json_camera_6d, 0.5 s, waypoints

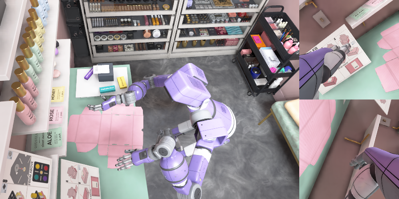R -339 16 1402, -88 -26 39, -45 67 -58, 96, tips 15 -12 123, 21 106 124, 4 106 125, -13 107 122. L -54 301 1082, -9 53 84, 98 -11 17, 30, tips 55 -104 75, 26 -143 97, 5 -153 102, -17 -145 97. Base. Camera 2180, 8 -53 -84
{"right": {"position": [-0.339, 0.016, 1.402], "rotation": [0.112, 0.694, 0.711, -0.455, 0.672, -0.584], "gripper": 0.096, "thumb": [0.015, -0.012, 0.123], "index": [0.021, 0.106, 0.124], "middle": [0.004, 0.106, 0.125], "ring": [-0.013, 0.107, 0.122]}, "left": {"position": [-0.054, 0.301, 1.082], "rotation": [-0.180, -0.839, 0.513, 0.980, -0.108, 0.169], "gripper": 0.030, "thumb": [0.055, -0.104, 0.075], "index": [0.026, -0.143, 0.097], "middle": [0.005, -0.153, 0.102], "ring": [-0.017, -0.145, 0.097]}, "base": [0.000, 0.000, 0.000]}

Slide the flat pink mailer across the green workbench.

{"right": {"position": [-0.318, 0.027, 1.473], "rotation": [0.324, 0.945, -0.040, -0.857, 0.275, -0.435], "gripper": 0.096, "thumb": [0.015, -0.012, 0.123], "index": [0.021, 0.106, 0.124], "middle": [0.004, 0.106, 0.125], "ring": [-0.013, 0.107, 0.122]}, "left": {"position": [-0.054, 0.301, 1.083], "rotation": [-0.181, -0.839, 0.513, 0.980, -0.108, 0.168], "gripper": 0.029, "thumb": [0.056, -0.103, 0.075], "index": [0.026, -0.144, 0.097], "middle": [0.004, -0.153, 0.102], "ring": [-0.017, -0.145, 0.097]}, "base": [0.000, 0.000, 0.000]}
